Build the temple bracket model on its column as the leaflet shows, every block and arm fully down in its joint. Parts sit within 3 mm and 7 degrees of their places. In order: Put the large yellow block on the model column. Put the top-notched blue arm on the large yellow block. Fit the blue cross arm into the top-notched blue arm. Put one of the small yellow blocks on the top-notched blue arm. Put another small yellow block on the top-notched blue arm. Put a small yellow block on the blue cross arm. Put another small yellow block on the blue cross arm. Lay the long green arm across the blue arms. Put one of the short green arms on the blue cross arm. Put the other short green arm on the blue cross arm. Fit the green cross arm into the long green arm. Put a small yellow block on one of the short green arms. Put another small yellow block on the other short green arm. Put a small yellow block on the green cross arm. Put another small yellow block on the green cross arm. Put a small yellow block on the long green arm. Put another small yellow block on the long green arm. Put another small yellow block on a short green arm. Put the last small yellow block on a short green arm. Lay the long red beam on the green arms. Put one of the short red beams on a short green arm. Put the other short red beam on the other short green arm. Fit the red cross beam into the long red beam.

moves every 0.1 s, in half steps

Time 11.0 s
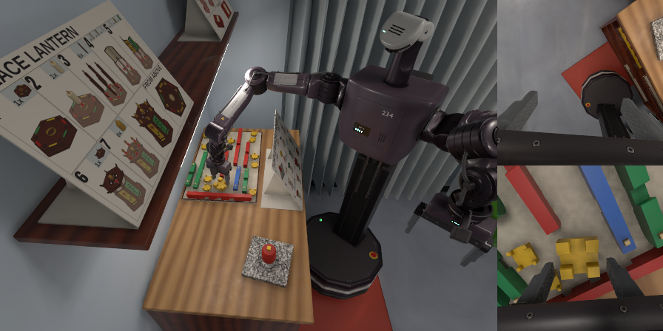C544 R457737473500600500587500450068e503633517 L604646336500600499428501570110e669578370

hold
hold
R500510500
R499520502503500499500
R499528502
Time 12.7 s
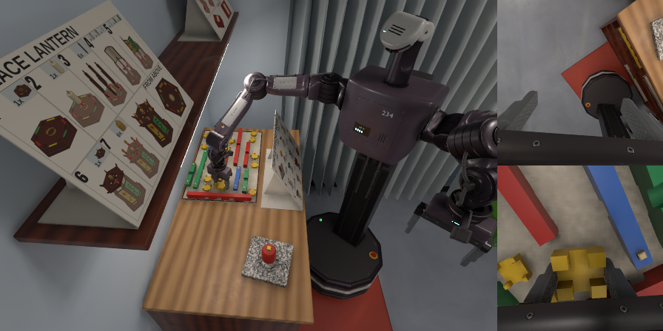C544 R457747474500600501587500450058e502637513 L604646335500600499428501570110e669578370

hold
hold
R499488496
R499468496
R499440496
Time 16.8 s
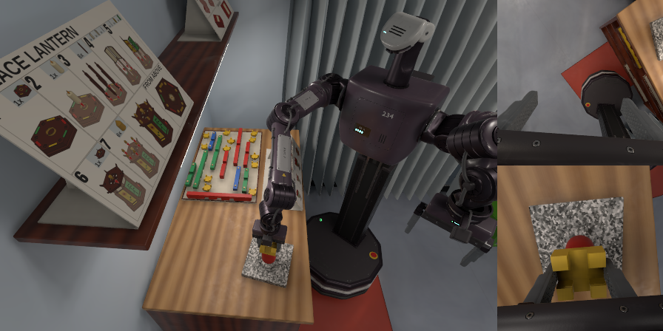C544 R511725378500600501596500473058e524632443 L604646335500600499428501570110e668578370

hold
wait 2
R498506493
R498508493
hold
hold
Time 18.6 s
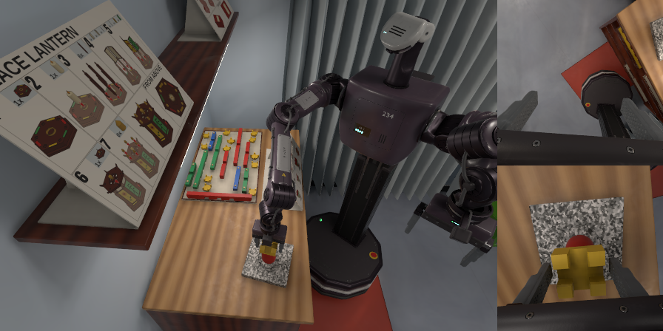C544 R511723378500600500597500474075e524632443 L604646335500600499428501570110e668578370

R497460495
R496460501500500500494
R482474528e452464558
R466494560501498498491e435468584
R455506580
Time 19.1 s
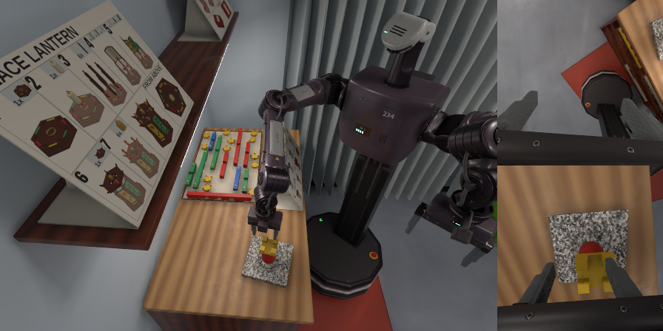C544 R506716388501600500597499475066e517625452 L604646335500600499428501570110e668578370

R454512588500498500500
R454512588502496501500
R454512590502496501495
R454512590e463486612
R454512590501498498500e472486611
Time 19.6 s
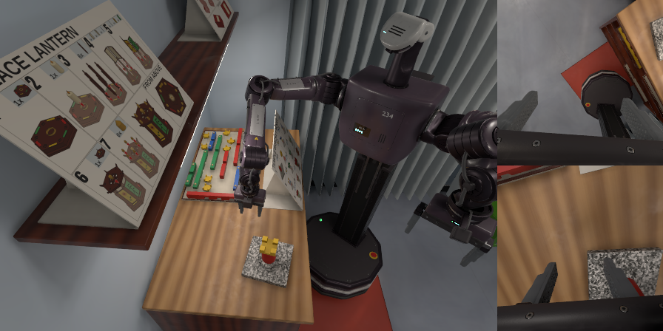C544 R493718415500600500597500478061e504623476 L604646335500600499428501570110e669578370

R456514591503496499500
R453514592502496501496
R455512593
R457512593500498500500
R457512593e506500605
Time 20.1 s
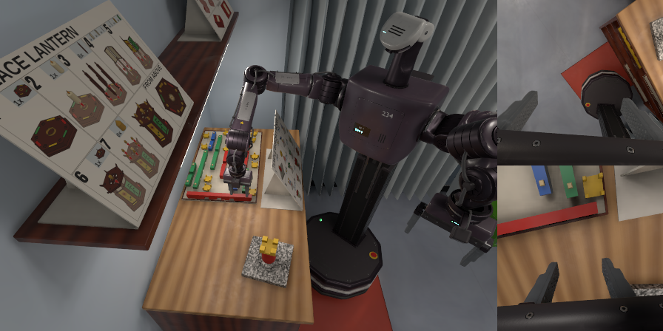C544 R481721442500600499598500480057e501624500 L604646336500600499428501570110e668578370

R457512593502496501495
R460514592
R459514594502498501500
R457512593500498500500
R459512594500498500496
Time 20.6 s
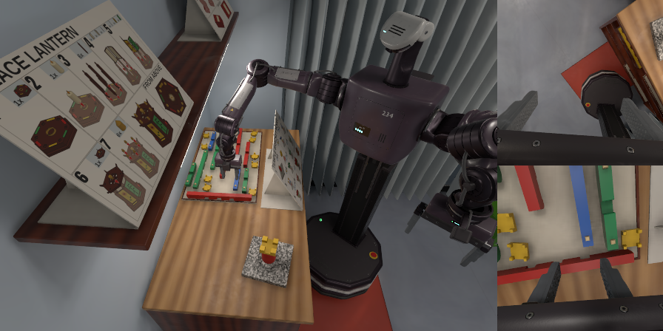C544 R469724469500600499599500483048e505626521 L604646336500600499428501570110e669578370

R461512594502496501500
R463512595502496501497
R463512595
R463512595502498501500
R463510595
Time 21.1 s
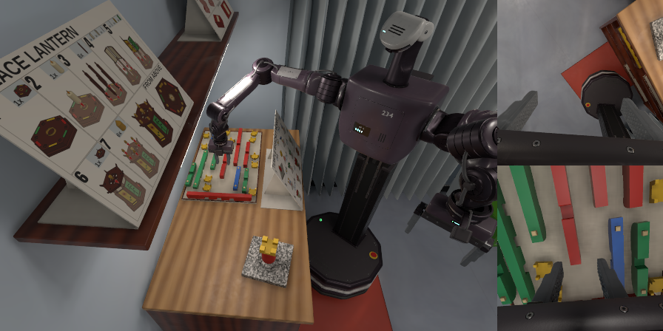C544 R459727496500600500599500486045e511630535 L604646336500600499428501570110e668578370

R465512596500498500496
R465512596500496500500
R465512596502496501497
R466510596
R468510597500498500500
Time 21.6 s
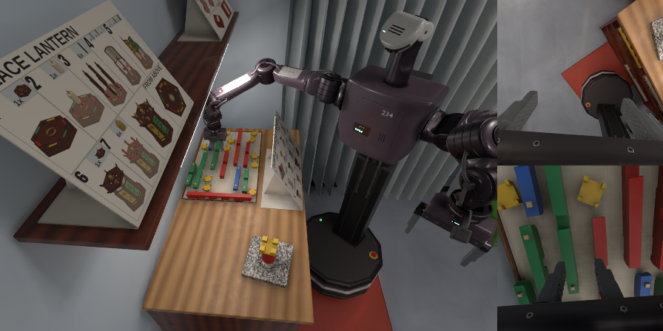C544 R449729525501600500599499489038e514633541 L604646336500600499428501570110e668578370

R471510596
R472510594502498501495
R473510594502496501500e481518467
R478512594e473530453
R483514583
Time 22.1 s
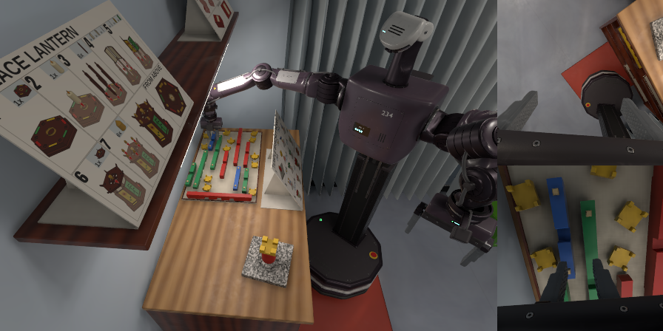C544 R441733552501600500600499491033e511636535 L604646336500600499428501570110e668578370

R484510568
R488510549501498503500
R495508530501498503497
R503508518
R508510507500500500500
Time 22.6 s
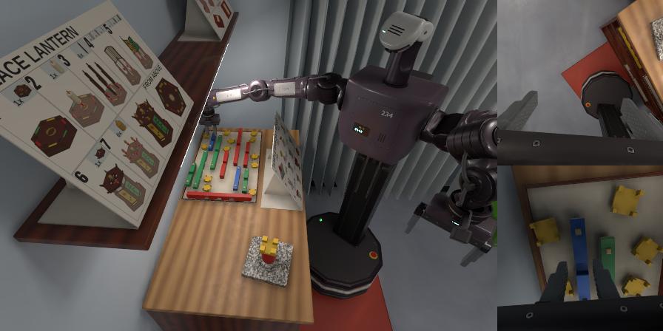C544 R437736564501600500600499493033e507648524 L604646335500600499428501570110e669578370

R509510499
R510508495
hold
hold
hold
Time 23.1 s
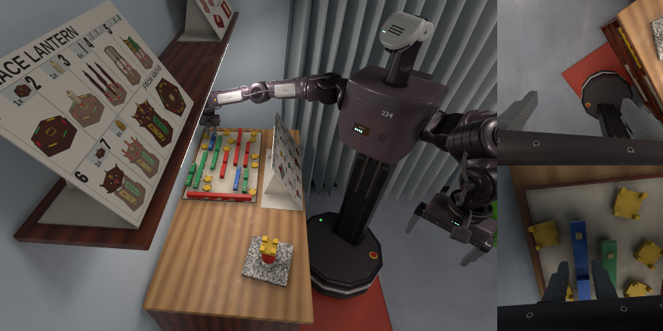C544 R437737565501600500600499493030e507650524 L604646335500600499428501570110e668578370

hold
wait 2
R511506493501500503500
R511516493
R511522493501500503500
R511522493501500503471
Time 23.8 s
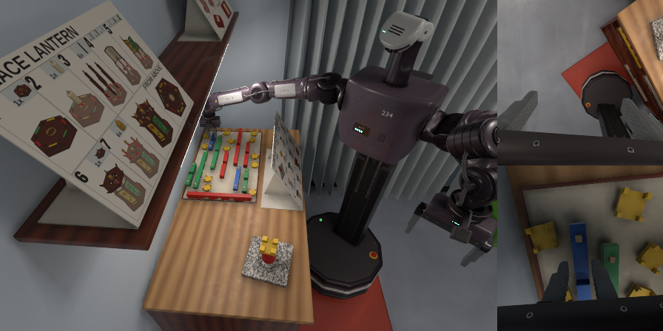C544 R437741565500600500600500493030e508650525 L604646336500600499428501570110e668578370

R511516493
R511510491500500500500
hold
hold
hold
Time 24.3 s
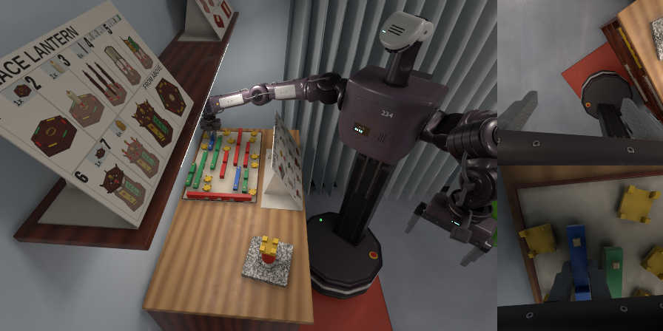C544 R437744565500600500600500493020e508653525 L604646336500600499428501570110e668578370

hold
hold
R511480493500500500500
R511460491
R510436489500502500500
R513424481
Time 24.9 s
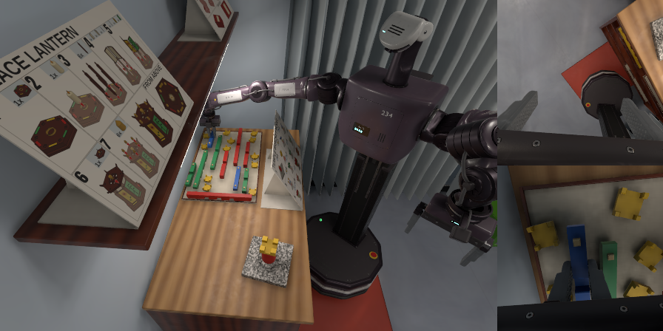C544 R437738565501600500600500493020e507648524 L604646336500600499428501570110e668578370

R523446461500502500500e499458516
R532476439500504500500e514446553
R534488429e533454574
R535488417
R536490402500502500500
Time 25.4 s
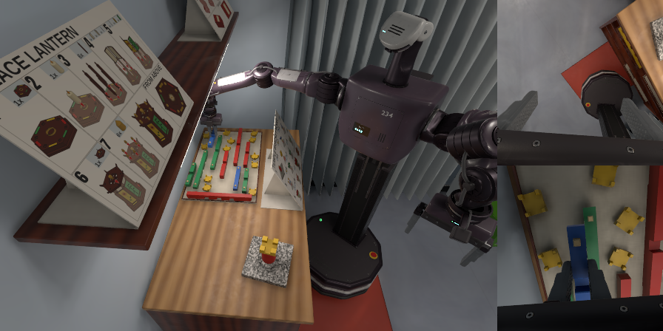C544 R442727550500600500600500490020e513635539 L604646336500600499428501570110e668578370

R533490391
R534490389501502498500
R536490390
R535490394498502499500
R536490396498502499500
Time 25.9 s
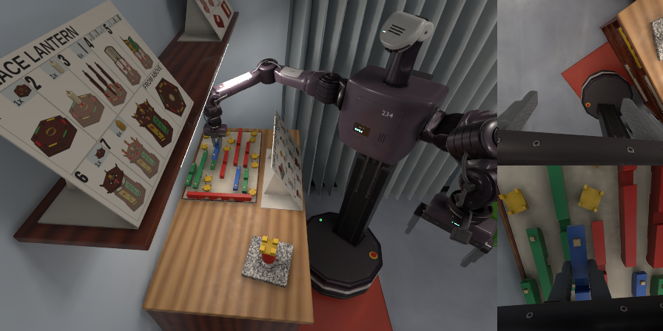C544 R451724521499600501599501488020e517634544 L604646335500600499428501570110e668578370

R538490397499504497500
R539490395
R539492395500502500500
R539490395500502500500
R538490397500504500500
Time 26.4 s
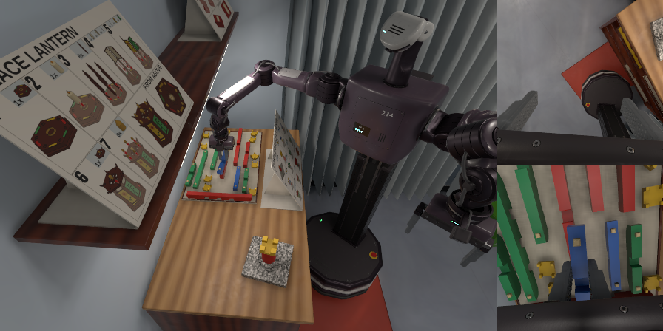C544 R462721493500600501599501485020e512634538 L604646335500600499428501570110e668578370

R538490397e483490474
R540490397501502498500e485486468
R542490398498502499500
R542490398500504500500
R542490398e485478457
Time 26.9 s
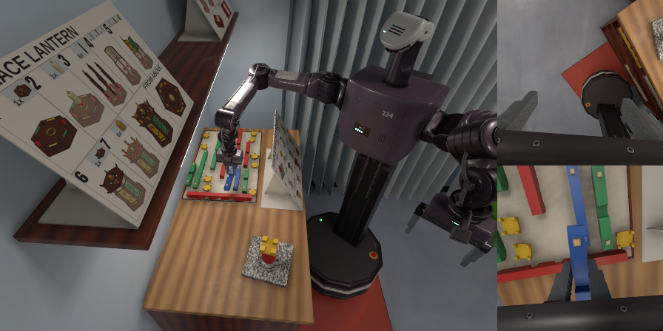C544 R473717465499600501598501482020e505632523 L604646335500600499428501570110e668578370

R544492399501502498500e486462447
R544490399498502499500e490464446
R543490400498504499500e493476449
R545490401e497474444
R543490400500502500500e500476441
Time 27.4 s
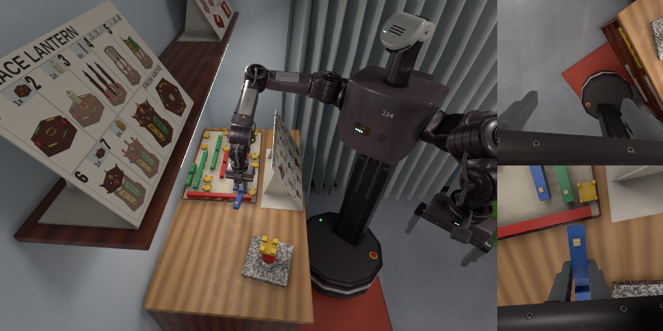C544 R486714437500600500598500479020e501622500 L604646335500600499428501570110e669578370

R543490400500502500500e503488440
R545490399500504500500e507490441
R547492402e512486439
R547490402500502500500e518480439
R549490402500504500500e522484438
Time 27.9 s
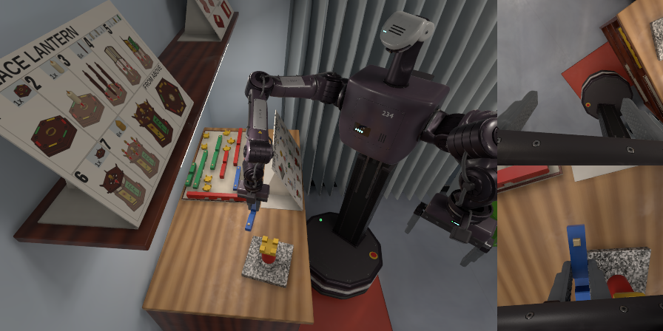C544 R499711410500600501597500476020e506619475 L604646335500600499428501570110e669578370

R547492402e526490439
R542496409500502500500
R537498418
R529502436498502499500
R519508454 L499502497
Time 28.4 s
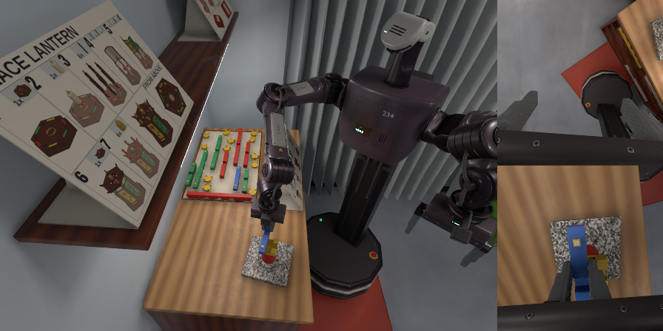C544 R510709387500600501597500474020e516620454 L604646335500600499428501570110e669578370

R512512470
R506514481
R502514488
R498512493
R497508495
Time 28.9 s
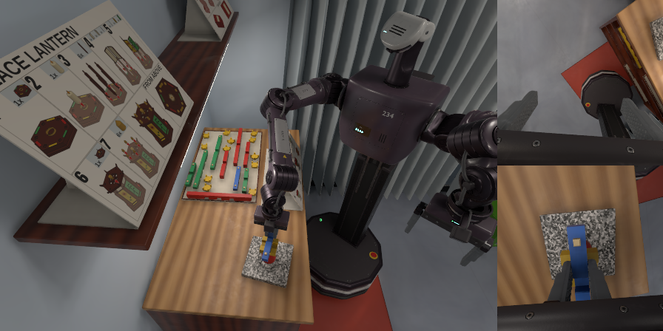C544 R512712383500600500597500474020e519622450 L604645336500600499428501570110e669578370

hold
R499504496
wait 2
R497510495502500501500
R497516495
R499518496
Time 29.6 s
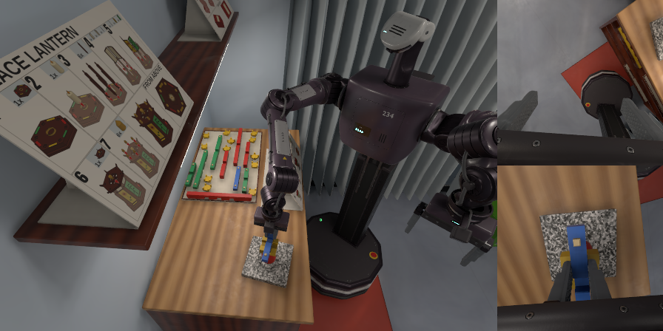C544 R512713383500600501597500474020e519623449 L604646336500600499428501570110e669578370

R499518496
R499516496
R497514495
R497514495
R497514495
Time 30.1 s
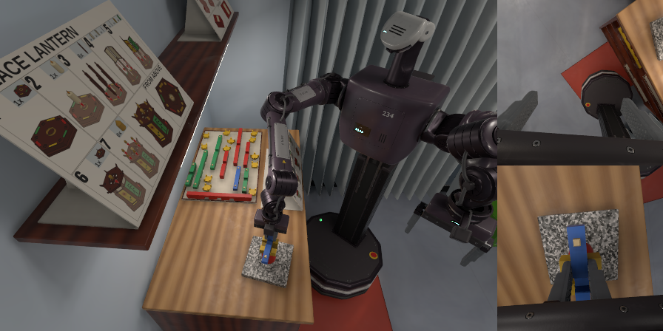C544 R512717384500600501596500474020e519625449 L604646336500600499428501570110e669578370

R499510496
R499506496
hold
hold
R499506496502500501517
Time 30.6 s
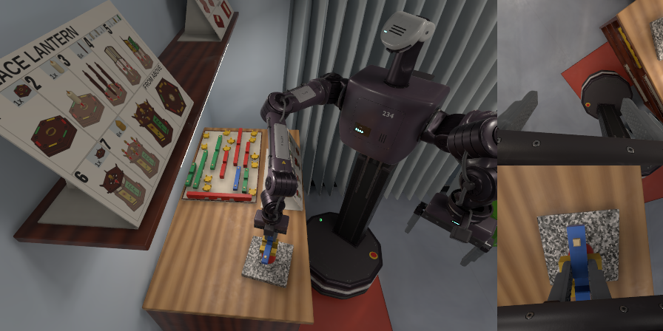C544 R512717384500600500596500474020e519626449 L604646336500600499428501570110e669578370

hold
hold
hold
hold
R498504493
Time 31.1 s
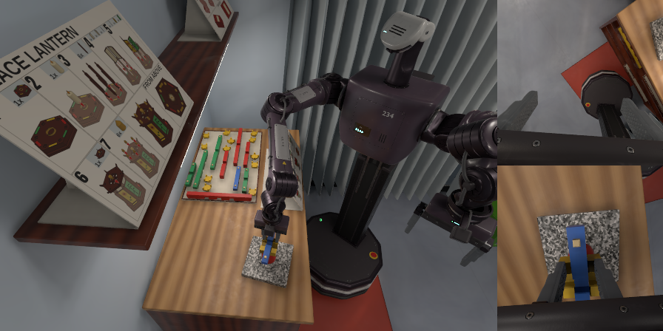C544 R512718384499600501596501474037e519626449 L604646336500600499428501570110e669578370

hold
hold
R499488496
R497472497
R491466508e474464542
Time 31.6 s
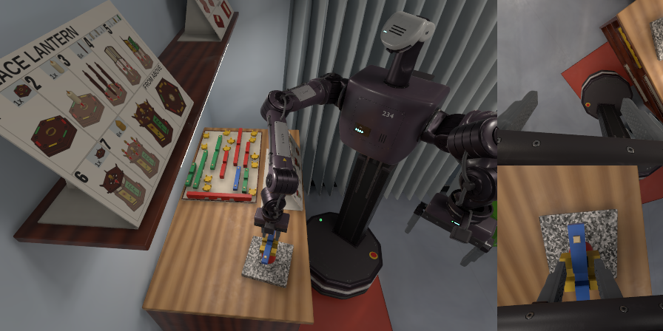C544 R512713384500600501597501474037e519624449 L604646336500600499428501570110e669578370

R482466522500498500497e468458553
R467478548500496500500
R456492572
R450502583501496498500
R449508584501494498500
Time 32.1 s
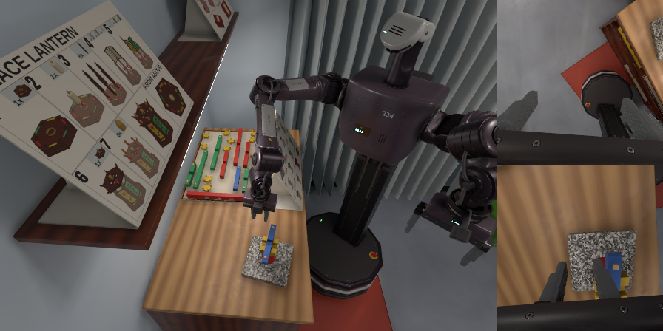C544 R502709402500600500597500477034e509618465 L603645336500600499428501570110e668578370

R453516586502494501500
R456524584502496501500e470494604
R458528585502496501500
R460530584500494500500
R461534586501494498500
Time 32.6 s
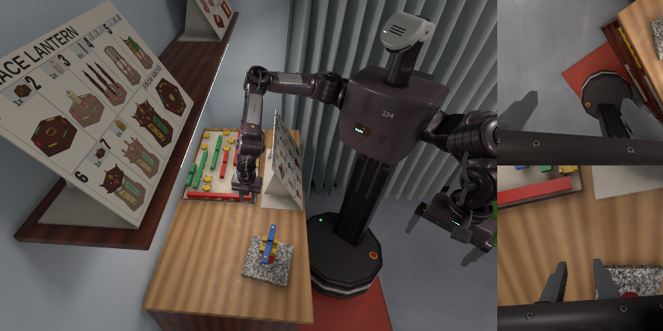C544 R490715427500600500598500482034e503619488 L604646336500600499428501570110e669578370

R463536587501496498500
R465536588502496501500e500508603
R469534589502496501497e506508599
R471532587500494500500e511520602
R473534590500494500500e517530604
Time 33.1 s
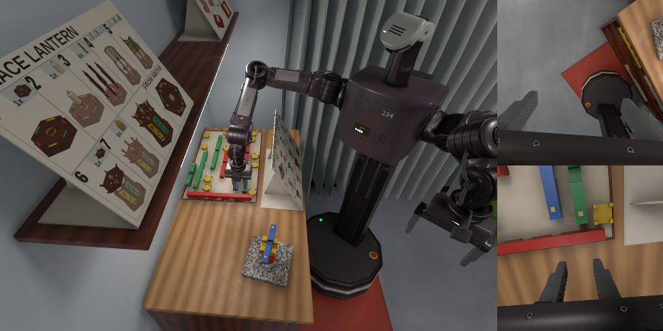C544 R481725453500600500599500487032e502623510 L604646336500600499428501570110e669578370

R477534591500496500500e522534600
R480532588502496501500e527534597
R481532578502496501500
R486530563
R490526543500498500500
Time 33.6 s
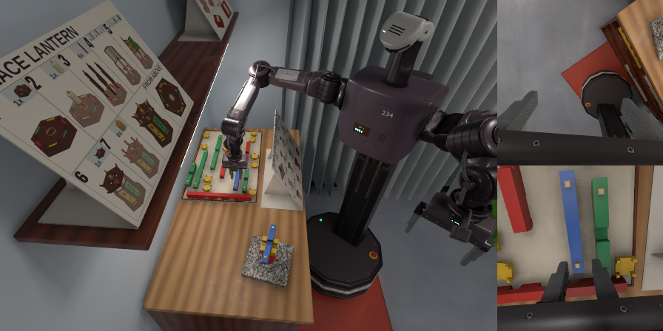C544 R476733475500600500600500491031e507630528 L604645336500600499428501570110e668578370

R493522527
R495518515
R498516508
R497514501
R499510497
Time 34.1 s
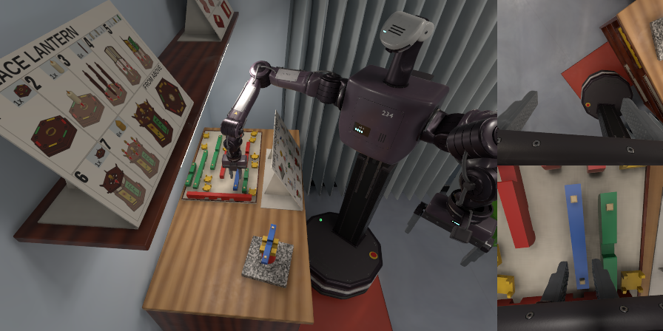C544 R475737479500600500600500491031e508632530 L604646336500600499428501570110e668578370

hold
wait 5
R501500496
hold
hold
hold
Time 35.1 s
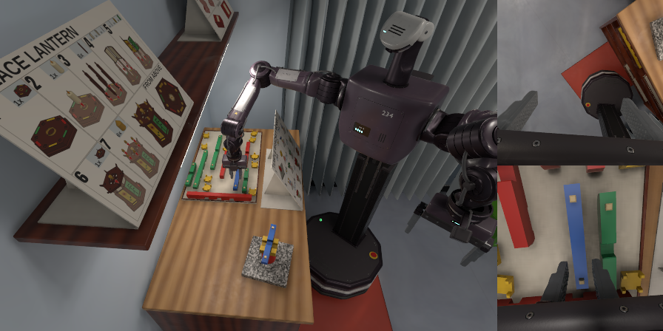C544 R476737479500600500600500491031e508632530 L604646336500600499428501570110e668578370

R499514497502498501500
R499526497
R499530497e505514510
R499532497500500500470e506518513
R499526497
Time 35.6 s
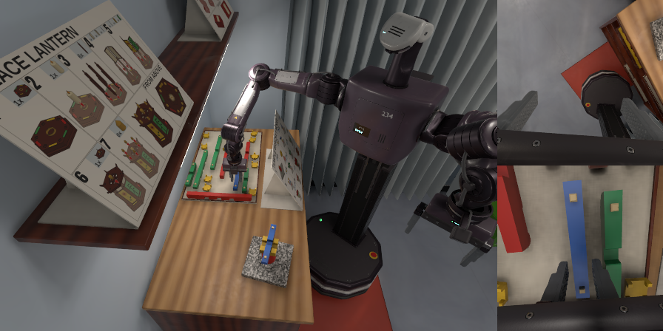C544 R476743479500600501600500492031e507634528 L604646335500600499428501570110e668579370

R499516496
hold
hold
hold
hold
hold
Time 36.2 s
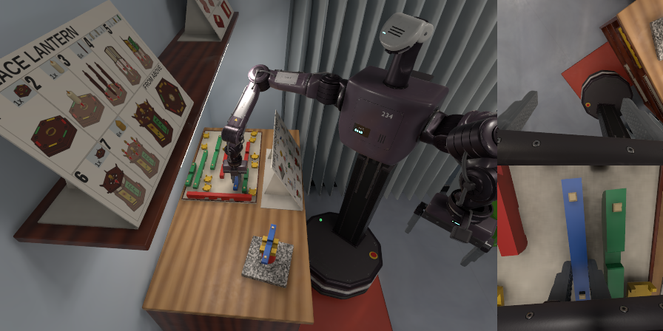C544 R476744479500600500600500492019e507635528 L604646336500600499428501570110e668579370

R499486497
R499466497
R501444496
R503428490500496500500
R507436458500482500500
